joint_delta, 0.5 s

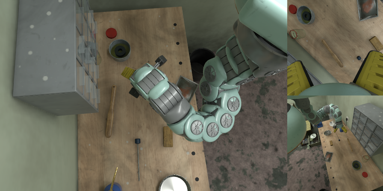R joints 34 6 -35 37 -104 -35 -105, 383 -205 1252, -16 -20 -97, -14 97 -18, 87. Torso joints 970. Camera 565 -49 1980, -20 -16 -97, -64 77 1

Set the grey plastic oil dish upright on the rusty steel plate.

R503497497499508503507499 T462
